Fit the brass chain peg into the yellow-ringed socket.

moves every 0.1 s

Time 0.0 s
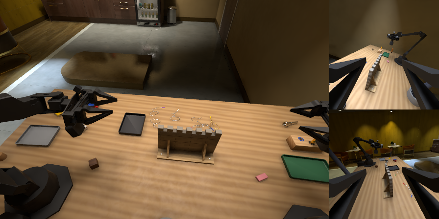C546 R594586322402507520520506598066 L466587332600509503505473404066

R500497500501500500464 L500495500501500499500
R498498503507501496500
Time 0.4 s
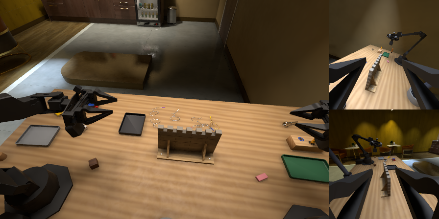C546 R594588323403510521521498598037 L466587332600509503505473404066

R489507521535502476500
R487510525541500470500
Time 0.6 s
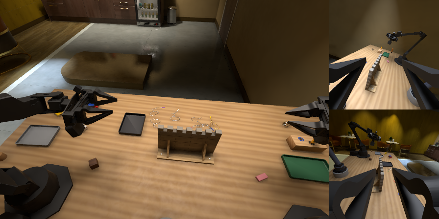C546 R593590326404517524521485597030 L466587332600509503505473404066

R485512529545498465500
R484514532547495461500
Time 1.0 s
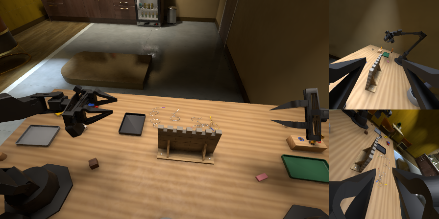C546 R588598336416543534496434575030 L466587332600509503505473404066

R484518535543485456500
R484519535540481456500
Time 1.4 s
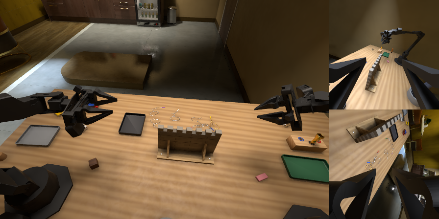C546 R583606346434563541449423537030 L466587332600509503505473404066

R483519534534471456500
R483519534532468457500
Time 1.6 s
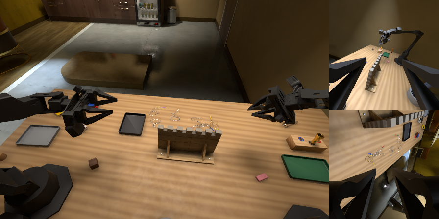C546 R581609350444570543427433514030 L466587332600509503505473404066

R482519535530465457500
R482519535527462458500
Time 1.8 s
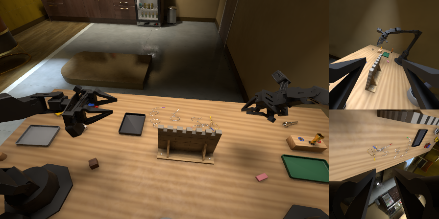C546 R579613355452576544413452489030 L466587332600509503505473404066

R482519534525460459500
R483520533523458460500
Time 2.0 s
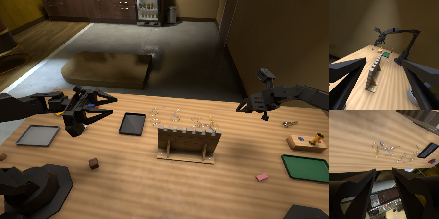C546 R577616358458580544410469471030 L466587332600509503505473404066

R484521531521456461500
R485521529518454463500
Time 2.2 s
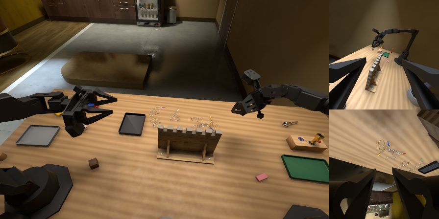C546 R574622364467584544418498442030 L466587332600509503505473404066

R485520529517452464500
R485520528515451465500
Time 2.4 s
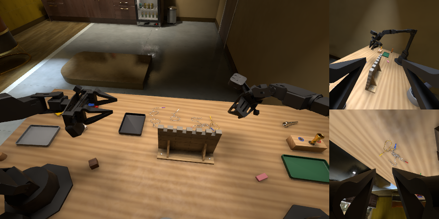C546 R572625368472586543438518424030 L466587332600509503505473404066

R485519526513451466500
R486519524512450467500
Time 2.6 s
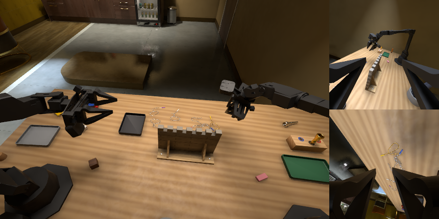C546 R570629371477588542466533412030 L466587332600509503505473404066

R487519523510449468500
R489519522509448469500
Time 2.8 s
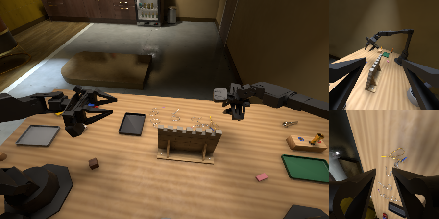C546 R569633374482590540499541409030 L466587332600509503505473404066

R489519521507448470500
R490518519506447471500
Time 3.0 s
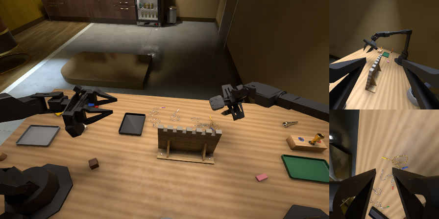C546 R567637377485591538532541415030 L466587332600509503505473404066

R490518518504447472500
R490517516503446473500
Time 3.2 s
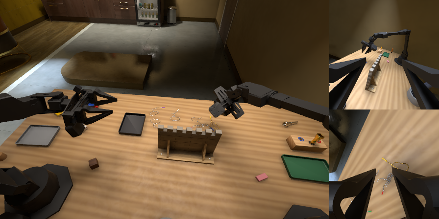C546 R566641379489593536561535429030 L466587332600509503505473404066

R490516515502446474500
R491515513500447476500
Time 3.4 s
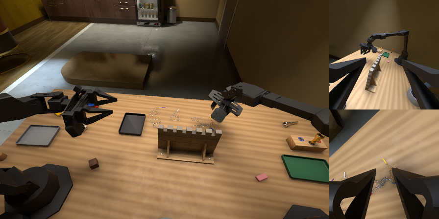C546 R565644381492594533584524452030 L466587332600509503505473404066

R492513512499450478500
R493511510499457481500
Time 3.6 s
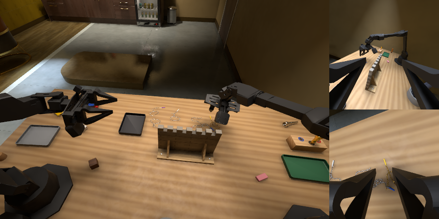C546 R564648383495595530596513477030 L466587332600509503505473404066

R495508509499463485500
R495506508499473489500
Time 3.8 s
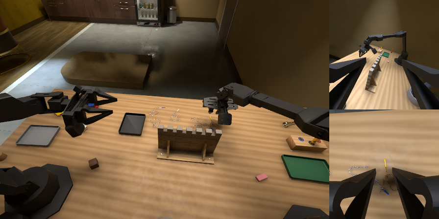C546 R564650383497596528600504497030 L466587332600509503505473404066

R495504508500482493500
R496502508
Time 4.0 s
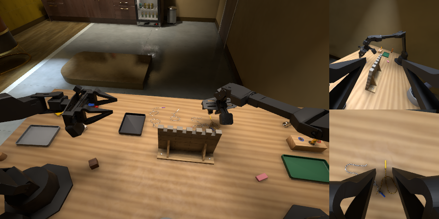C546 R563652384498596527600500506030 L466587332600509503505473404066

hold
R497495505502498500500
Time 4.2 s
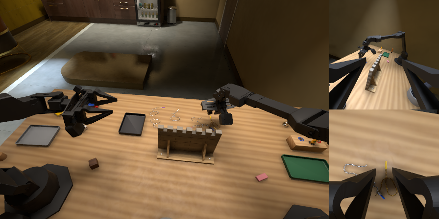C546 R563653384499596526600499507030 L466587332600509503505473404066

hold
hold
R501501503501501501485
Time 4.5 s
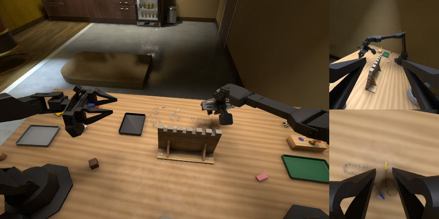C546 R563653384499596526600499508030 L466587332600509503505473404066

R504509501501503501500
R506516501500506501500
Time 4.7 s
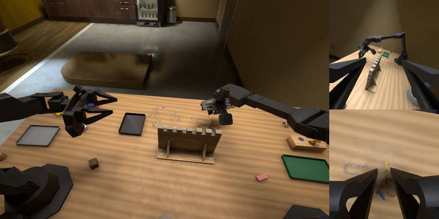C546 R563653385499596527600500507019 L466587332600509503505473404066

R506520500499507501500
R505518501500506501500
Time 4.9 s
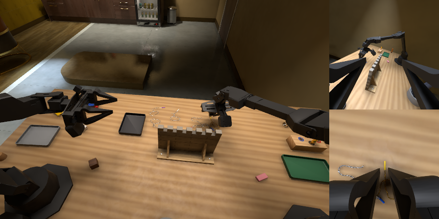C546 R564657384499597526600500503015 L466587332600509503505473404066

R503515502
R502511502
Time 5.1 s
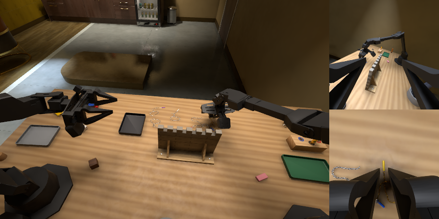C546 R565660384499597526600500501015 L466587332600509503505473404066

R502507502
R501503501
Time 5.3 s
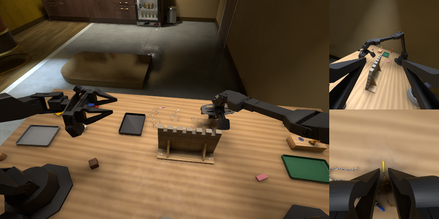C546 R565661384499597526600501501015 L466587332600509503505473404066

hold
R502502501
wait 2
R502502501500500500485
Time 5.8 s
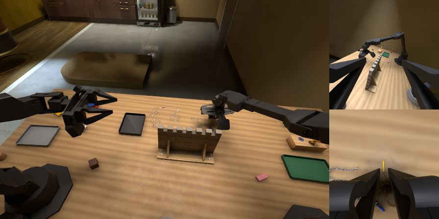C546 R565661384499597526600501501014 L466587332600509503505473404066

hold
hold
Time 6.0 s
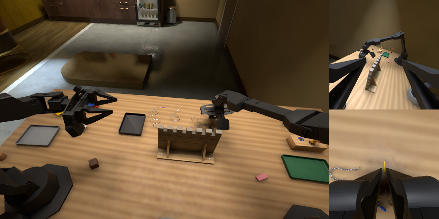C546 R564661384499596526600501501004 L466587332600509503505473404066

hold
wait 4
R502477504503500501500
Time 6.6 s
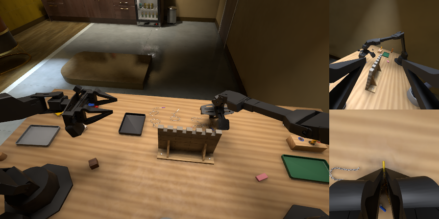C546 R564661384499596526600501501003 L466587332600509503505473404066

R501455506505501503500
R501440506508510509500
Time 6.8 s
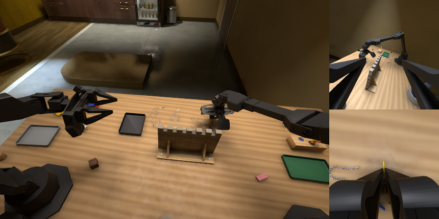C546 R564661384499597525600501501003 L466587332600509503505473404066

R499426508511521515500
R496419509513532522500
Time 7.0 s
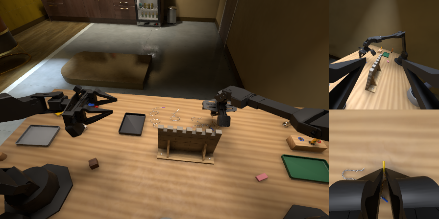C546 R564652385496596529599508488003 L466587332600509503505473404066

R496420507512538525500
R495423505511541528500
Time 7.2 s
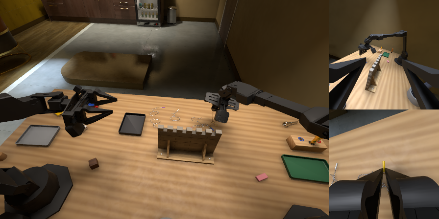C546 R564644386491594534592520468003 L466587332600509503505473404066

R494425503509541529500
R491429500507541530500
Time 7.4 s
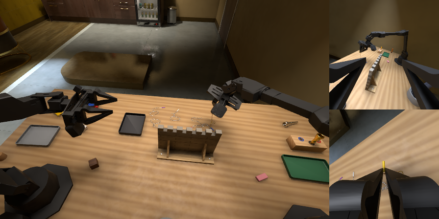C546 R563637386487591539579534448003 L466587332600509503505473404066

R487432498504540531500
R485434496501540532500
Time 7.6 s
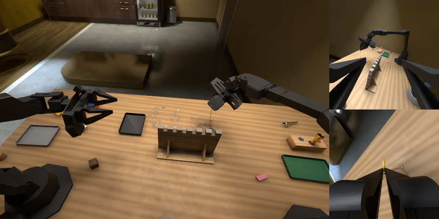C546 R561631386483589542559544432003 L466587332600509503505473404066

R482436493499539533500
R480439491496539533500
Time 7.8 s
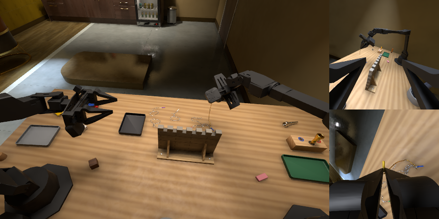C546 R559626385478587544534548420003 L466587332600509503505473404066

R478444489493538532500
R476457488488537530500
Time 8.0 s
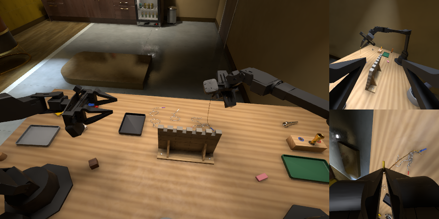C546 R557623383475587543514547413003 L466587332600509503505473404066

R474471487484537528500
R472476485481536527500
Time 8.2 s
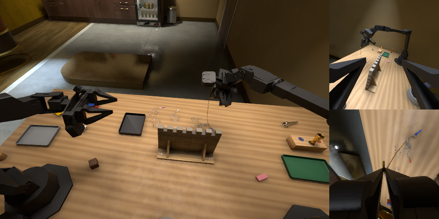C546 R552620381471587540483536408003 L466587332600509503505473404066

R470480484478536526500
R469486482475535524500
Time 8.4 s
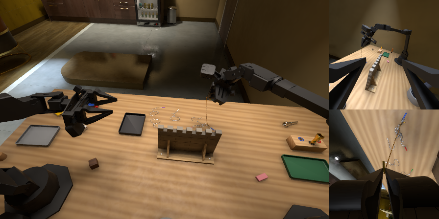C546 R548618378466587535460521411003 L466587332600509503505473404066

R468492480472534522500
R468497479470533519500
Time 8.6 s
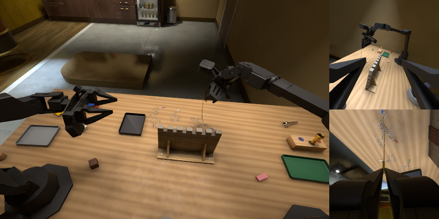C546 R544618375462588528442501418003 L466587332600509503505473404066

R468499477468533517500
R469502477466532514500
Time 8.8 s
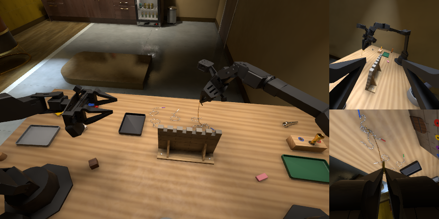C546 R539619371459589519429482432003 L466587332600509503505473404066

R469503476464531511500
R470505476463530508500
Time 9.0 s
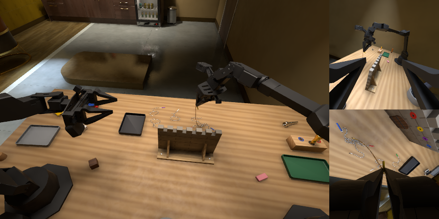C546 R535621368457590508420466452003 L466587332600509503505473404066

R471506476462530504500
R473507476461529501500
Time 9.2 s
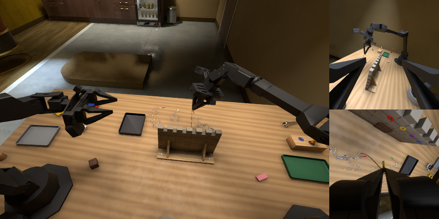C546 R531623364456590497414456475003 L466587332600509503505473404066

R475507475463527498500
R478503474472521499500
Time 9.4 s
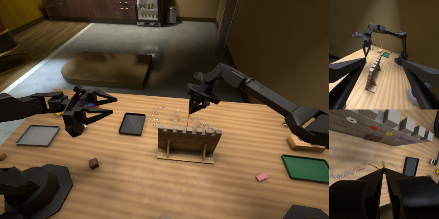C546 R528625360456588485411455498003 L466587332600509503505473404066

R480497473483514500500
R483497475
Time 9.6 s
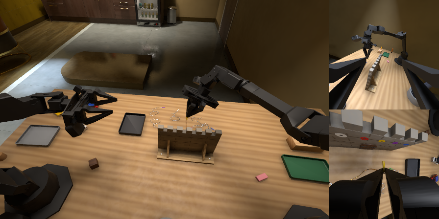C546 R525627356456587479410457509003 L466587332600509503505473404066

R487501476
R491497482
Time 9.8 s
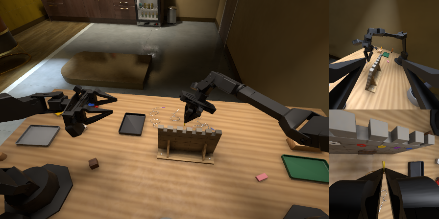C546 R523632353457587477410458512003 L466587332600509503505473404066

R494488488503500504500
R496479493
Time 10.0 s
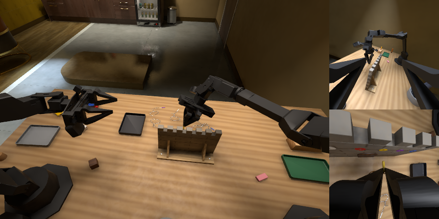C546 R523634351457587476410459512003 L466587332600509503505473404066

hold
hold
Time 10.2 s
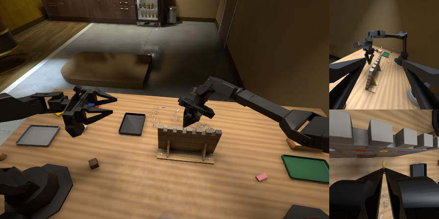C546 R523634350457587476410458512003 L466587332600509503505473404066

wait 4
R498474496505500503500
R498474494505501503500
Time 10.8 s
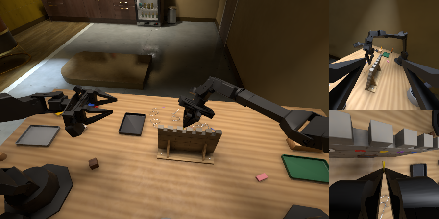C546 R523634350457587476410458512003 L466587332600509503505473404066

R498474492
R498474492
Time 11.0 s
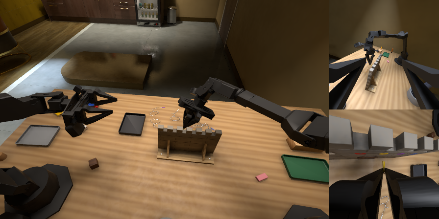C546 R523634349457587476410459512003 L466587332600509503505473404066

R498474493
hold
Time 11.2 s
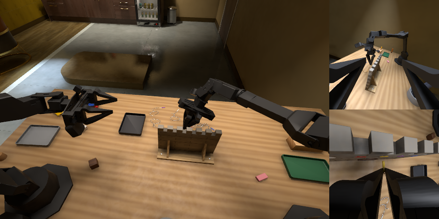C546 R523634348457587476410459513003 L466587332600509503505473404066

hold
hold
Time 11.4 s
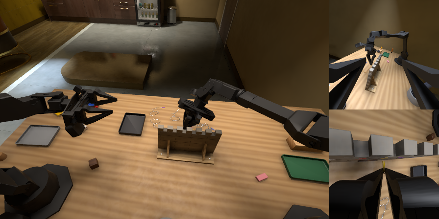C546 R522634347457587477410459513003 L466587332600509503505473404066

R499474499
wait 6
R498474499
R497474498
